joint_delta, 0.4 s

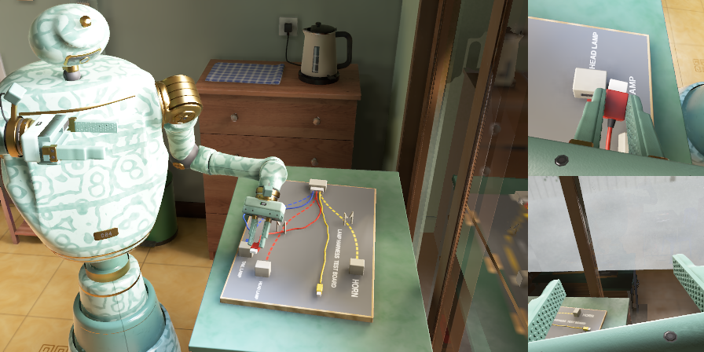R joints 76 33 -38 123 -119 58 -5, 429 5 613, 35 93 -7, 93 -35 10, 110. L joints -34 5 52 118 -136 107 -116, 192 388 95, 53 -49 -69, -67 -74 1, 22. Torso joints 394. Base. Camera 1304 -92 1043, -78 35 -52, 41 91 0

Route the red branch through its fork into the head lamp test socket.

R500500500500500500500500 L535481505449448450523478 B500500500
